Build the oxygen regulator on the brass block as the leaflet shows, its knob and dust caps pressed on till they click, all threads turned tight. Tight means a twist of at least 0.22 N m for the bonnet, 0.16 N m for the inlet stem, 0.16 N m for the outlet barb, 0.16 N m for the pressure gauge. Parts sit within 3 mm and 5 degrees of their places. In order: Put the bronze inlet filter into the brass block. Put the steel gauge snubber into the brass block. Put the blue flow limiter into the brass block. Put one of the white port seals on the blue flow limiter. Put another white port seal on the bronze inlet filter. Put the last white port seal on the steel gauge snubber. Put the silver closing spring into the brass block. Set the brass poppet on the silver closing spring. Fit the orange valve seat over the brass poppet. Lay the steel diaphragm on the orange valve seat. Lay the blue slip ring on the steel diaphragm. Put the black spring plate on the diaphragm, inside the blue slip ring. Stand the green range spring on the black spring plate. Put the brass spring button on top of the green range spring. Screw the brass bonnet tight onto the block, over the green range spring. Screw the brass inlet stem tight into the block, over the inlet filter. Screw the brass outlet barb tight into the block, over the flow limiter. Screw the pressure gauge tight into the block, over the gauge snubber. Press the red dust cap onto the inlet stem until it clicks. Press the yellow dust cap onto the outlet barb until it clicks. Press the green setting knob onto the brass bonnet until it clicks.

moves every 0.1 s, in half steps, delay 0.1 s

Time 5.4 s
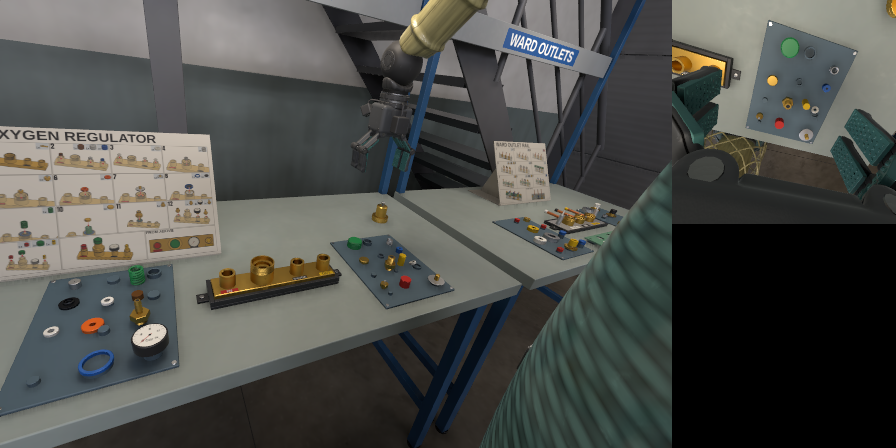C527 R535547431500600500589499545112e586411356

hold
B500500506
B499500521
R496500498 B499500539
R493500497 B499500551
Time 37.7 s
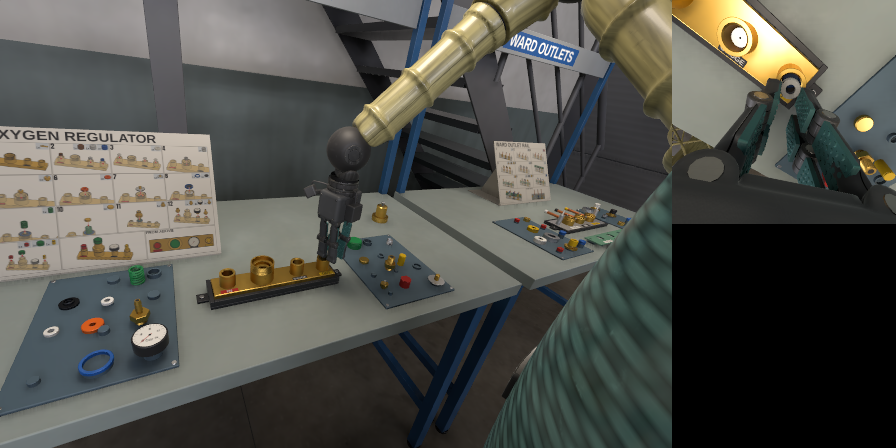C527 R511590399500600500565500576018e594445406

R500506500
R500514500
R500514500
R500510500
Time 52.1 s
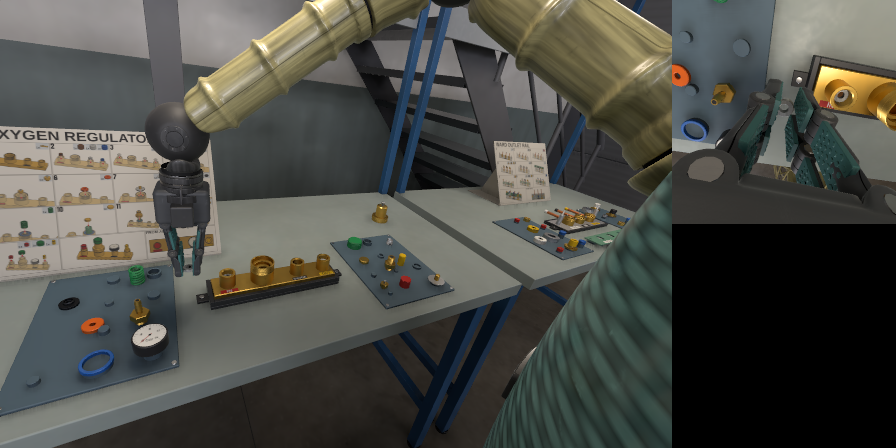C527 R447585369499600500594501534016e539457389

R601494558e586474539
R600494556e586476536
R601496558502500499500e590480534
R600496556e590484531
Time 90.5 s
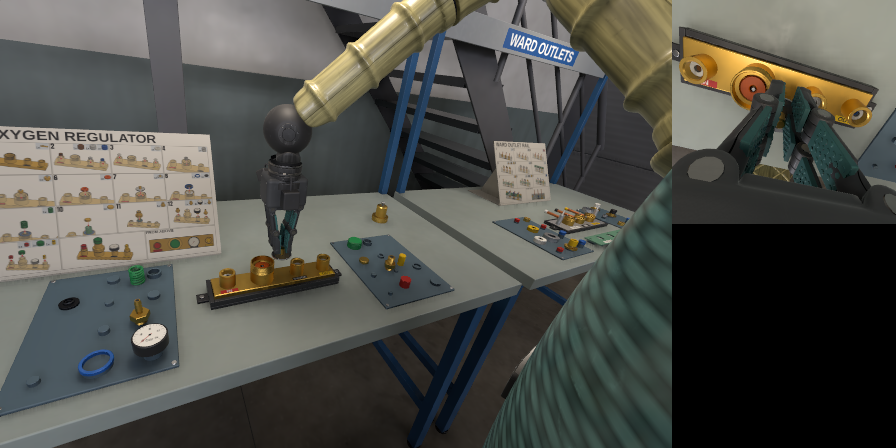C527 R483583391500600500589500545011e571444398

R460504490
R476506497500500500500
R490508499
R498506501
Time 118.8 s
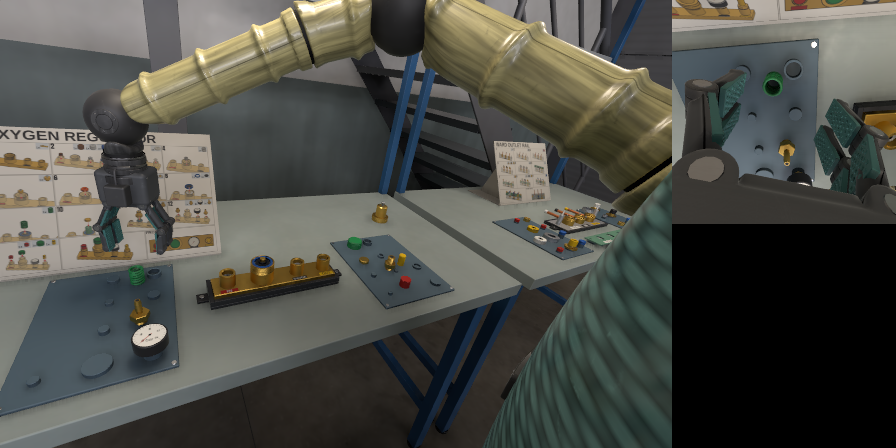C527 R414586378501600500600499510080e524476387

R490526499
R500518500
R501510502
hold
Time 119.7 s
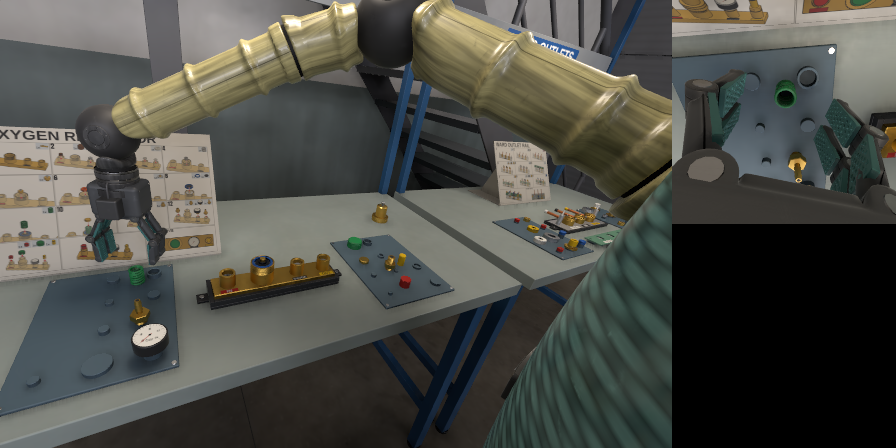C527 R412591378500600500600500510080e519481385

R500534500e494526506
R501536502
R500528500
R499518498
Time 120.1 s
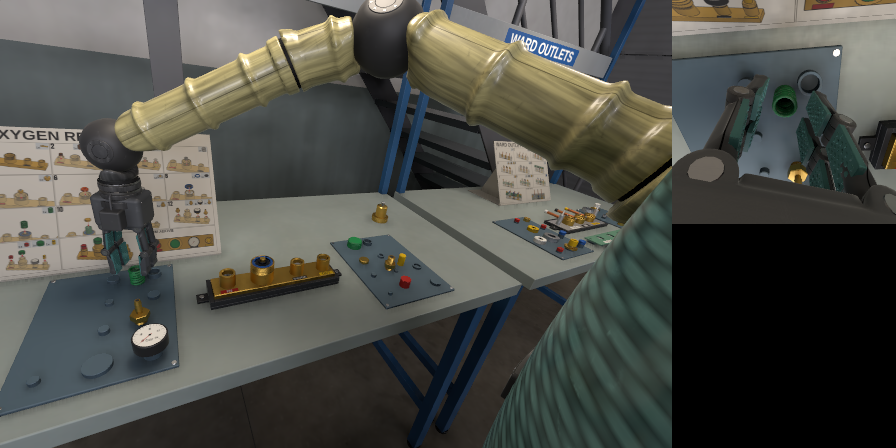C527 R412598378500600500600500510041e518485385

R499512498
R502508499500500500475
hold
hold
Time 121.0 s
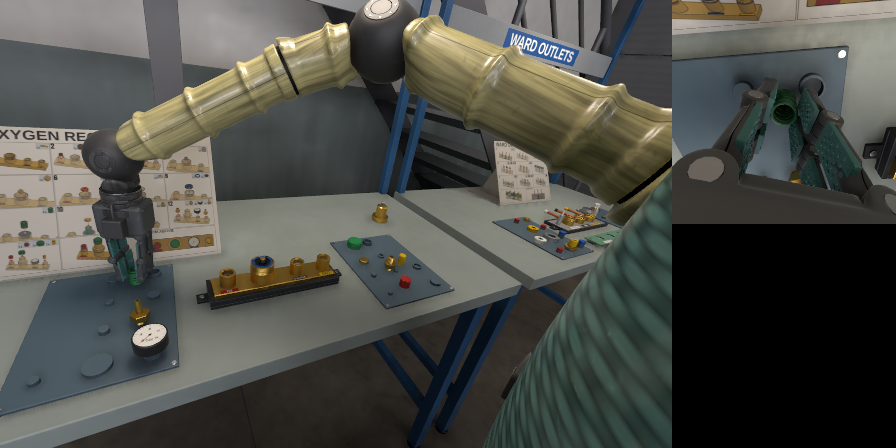C527 R412601378500600500600500510024e518486385

hold
hold
hold
R502484499
R504468499
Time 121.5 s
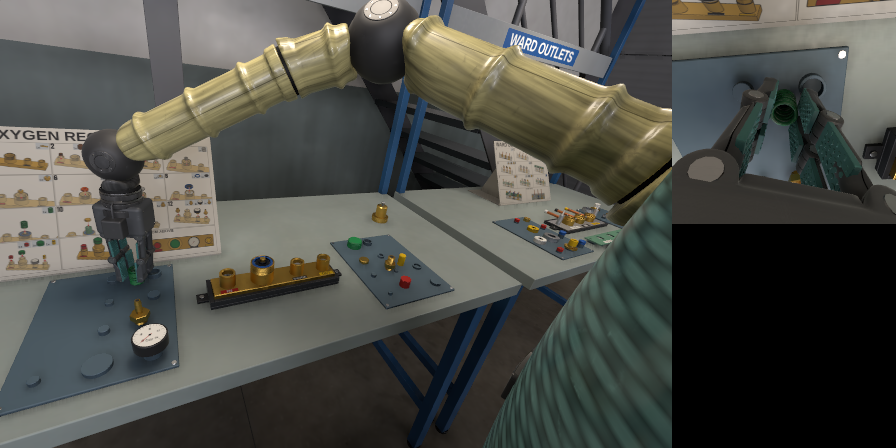C527 R412601378500600500600500510024e518486385

R520452501e524464511
R539444505e542454523
R566444509
R586450510
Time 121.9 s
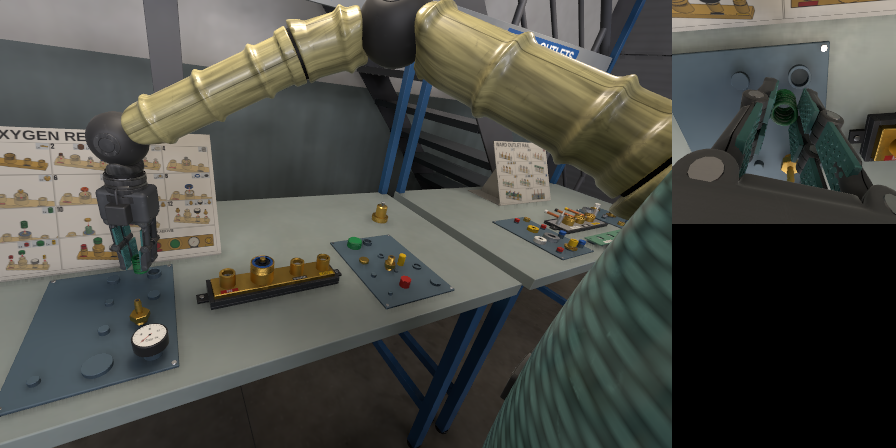C527 R416592378500600501600500510024e523479387

R596460511
R599466511e581444535
R603472514e584452536
R604476515e583454531
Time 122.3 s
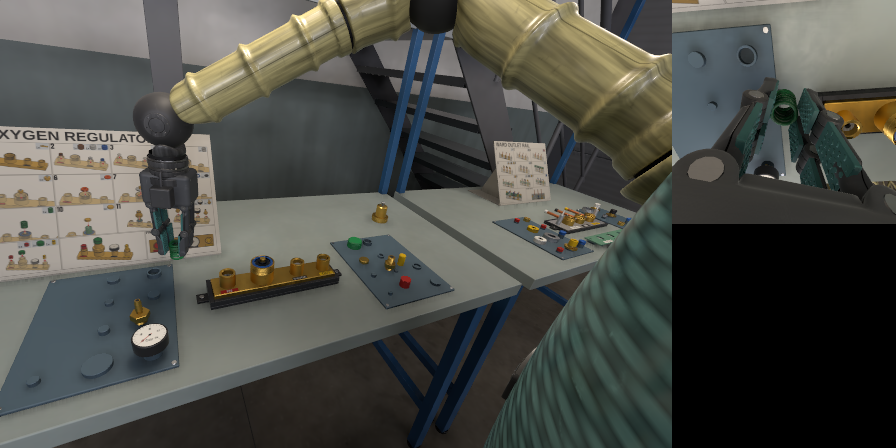C527 R436583381499600501600501510024e539464394

R603480514e581456525
R599484511e579460522
R591488511e573468519
R581492511e566474516
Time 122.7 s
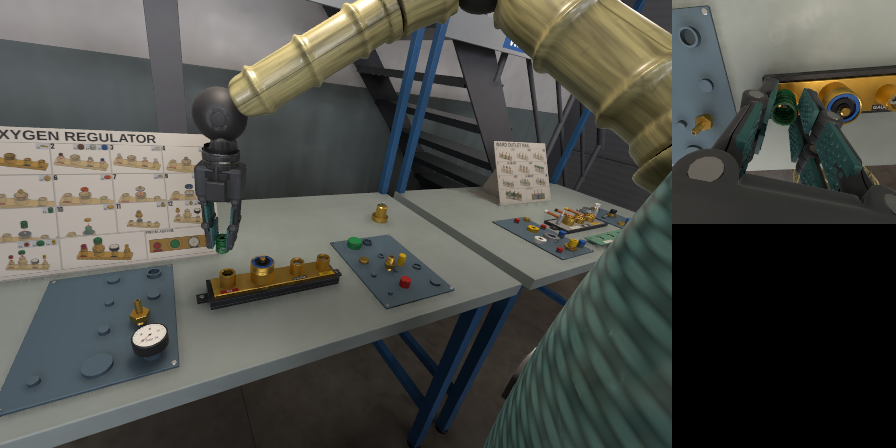C527 R457579383499600500600501510024e556455399

R566496509499500498500
R551500505
R534504504
R518508502
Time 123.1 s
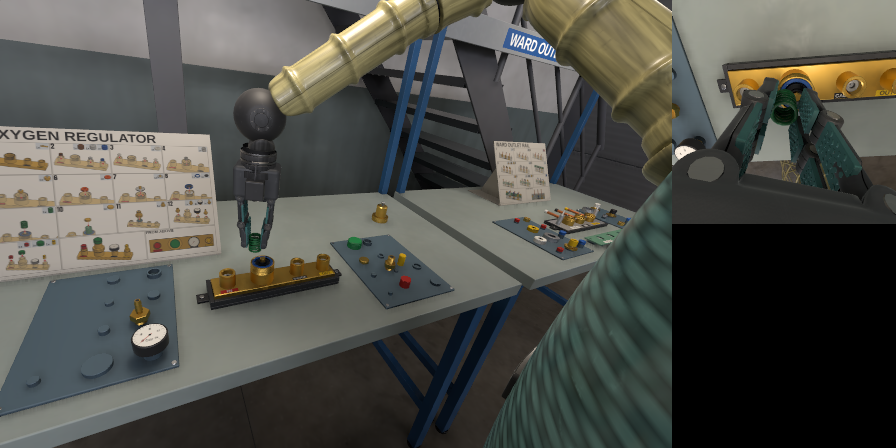C527 R472578385500600500600500510024e568450402

R507508500
R502506499
hold
R500500500
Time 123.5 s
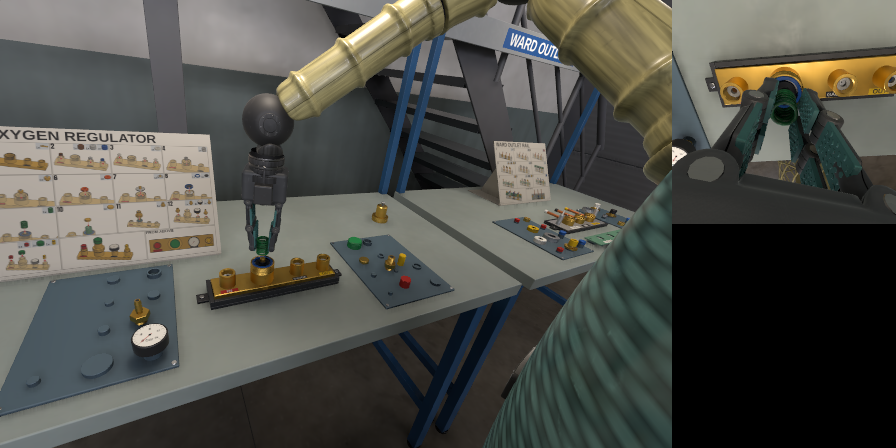C527 R475579386500600500600500510024e569450402

hold
R500500500
R500502500
R502512499
R502522499e494512506
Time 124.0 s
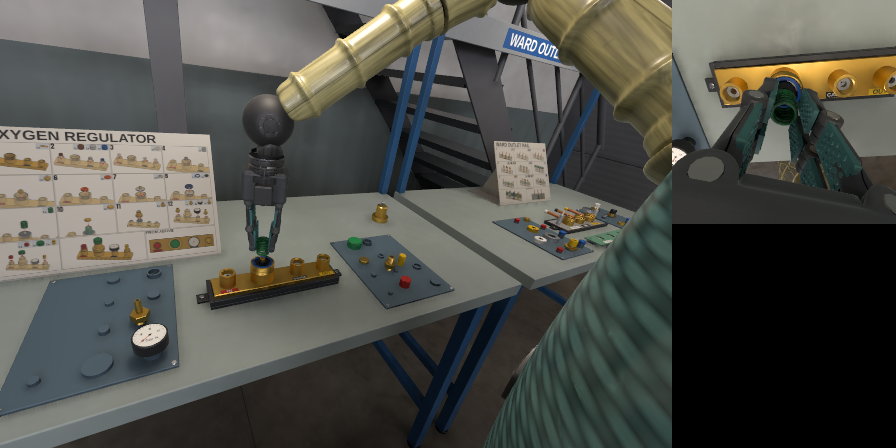C527 R475580386500600500600500510024e569450402

R502524499e493514507
R500520500
R500512500
R499504498
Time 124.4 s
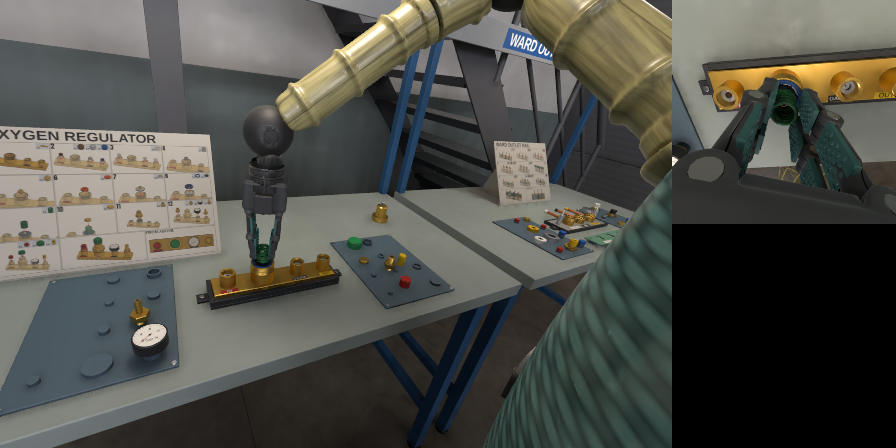C527 R475584386500600500600500510024e568452403

R499500498
hold
R500500500
hold
R500500500500500500517
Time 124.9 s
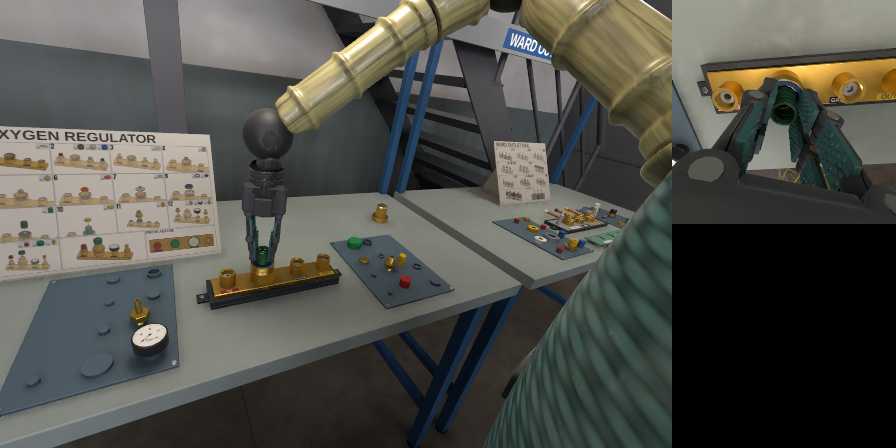C527 R475585386500600500600500510024e567453403

hold
hold
hold
R499496498
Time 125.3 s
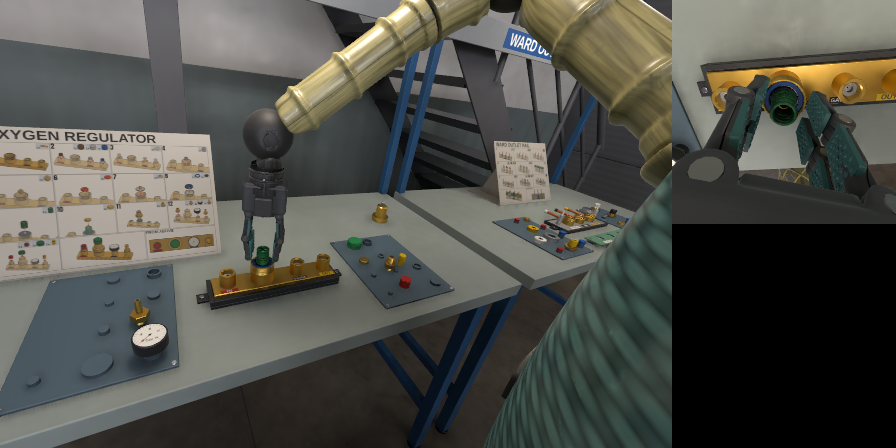C527 R475585386500600500600500510041e567453403

R499482498
R504468502
R523462513e542482506
R548466526500500500506e564486513
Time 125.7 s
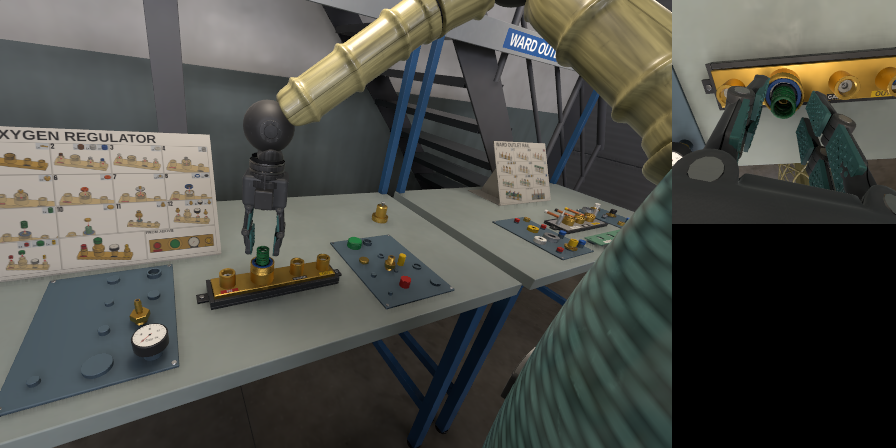C527 R475582386500600500600500510041e569451403

R574482542e580490519
R590498553500500500525e592494523
R597508556e595502524
R598512558500500500521e595506521
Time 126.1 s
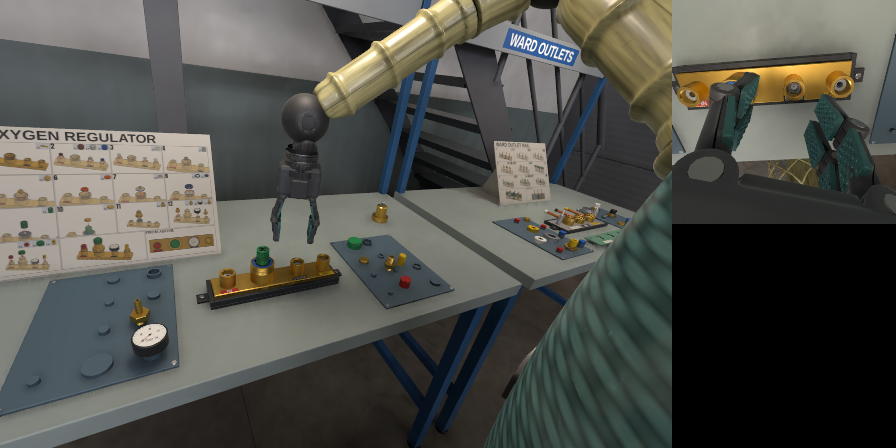C527 R492578396499600500600501510066e585448406

R598516558e594508519
R597518556e590512517
R596522554e588516514
R593524554e587520512
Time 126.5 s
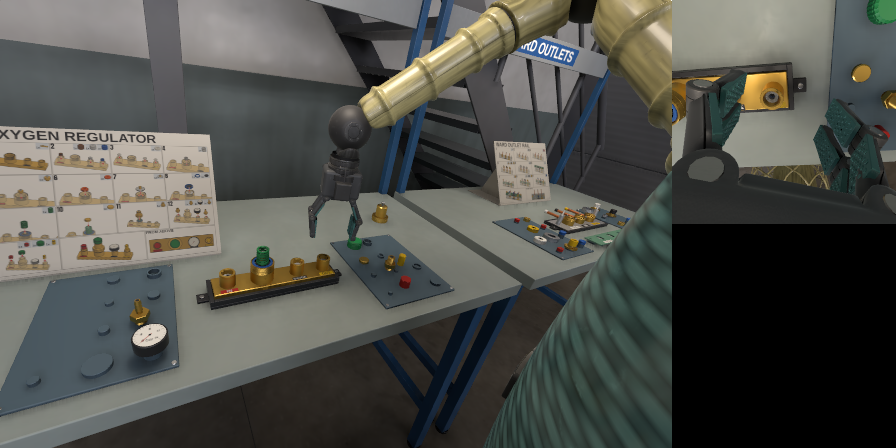C527 R513581408499600500600501510080e606450411

R587526552e578522509
R579532546e568522508
R561536534e546524508
R540536524e524520508
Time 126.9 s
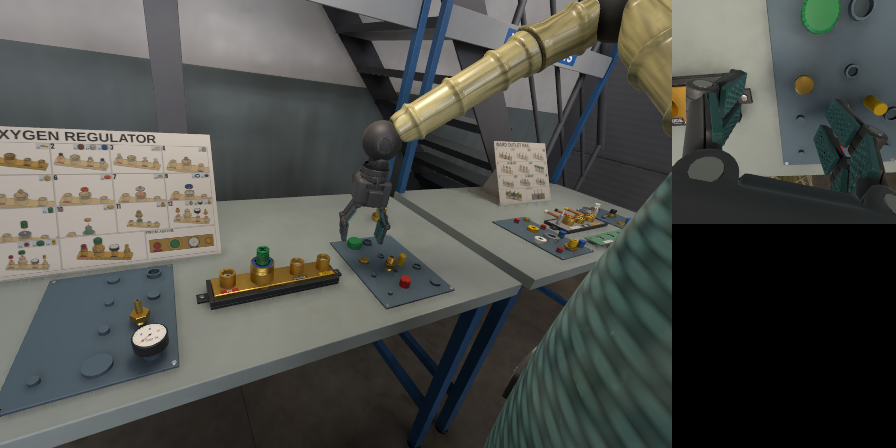C527 R530587417499600499600501510080e624455413

R520532513e503516508
R507526503e490510507
R499518498e489506505
R499510498e492504503
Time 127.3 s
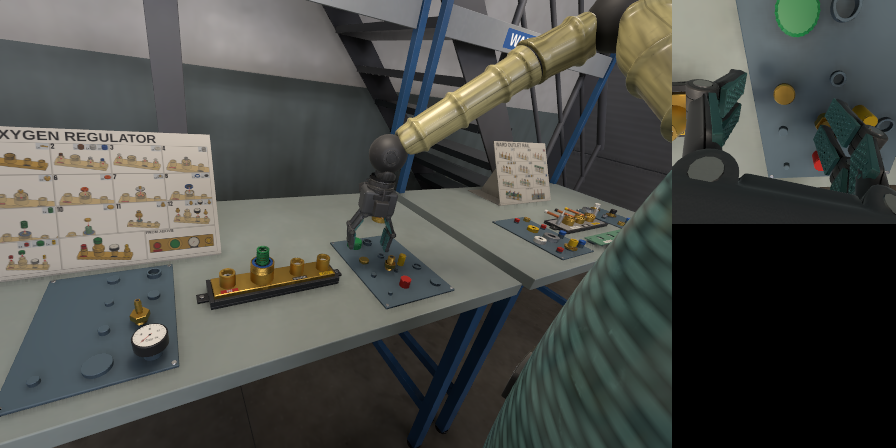C527 R536595421500600499600500510080e627459415

R499504498e496502501
Re498500501
hold
hold
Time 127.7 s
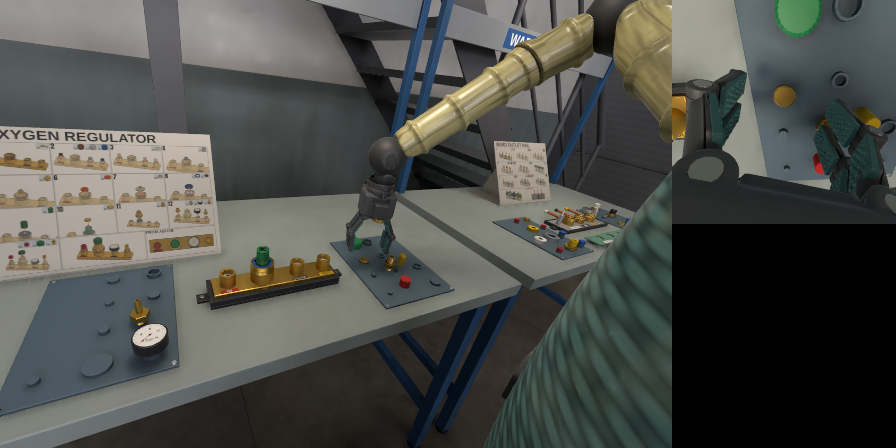C527 R535595421500600500600500510080e626459415

R500500500500498500462
hold
hold
hold
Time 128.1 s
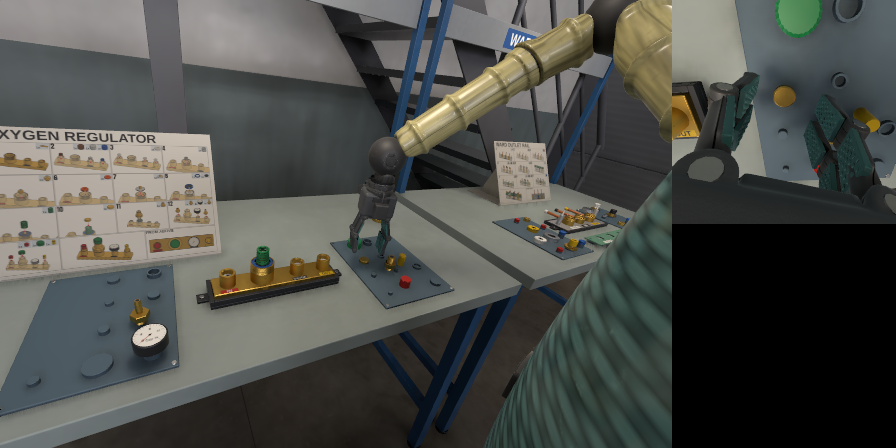C527 R536595421500600500599500511046e627459415

R499502498
R499512498
R501522497
R499530498
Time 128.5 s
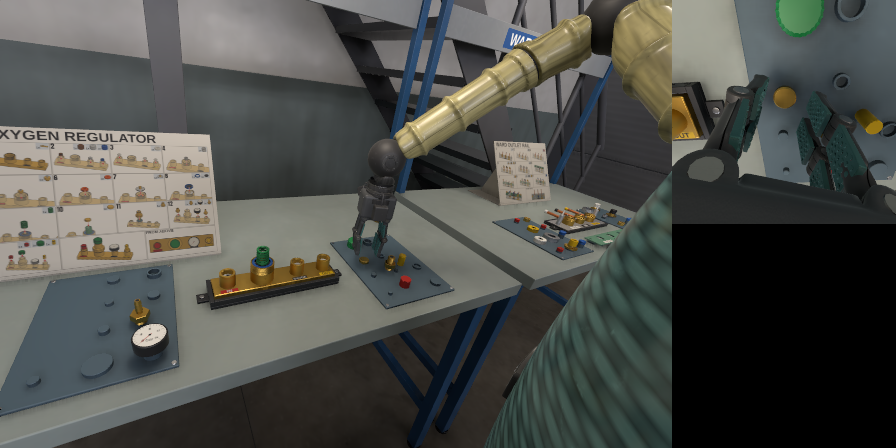C527 R535597420500600500599500511042e626460415

R500532500e487516509
R500528500e488516508
R502520499e492510506
R500510500e495504503
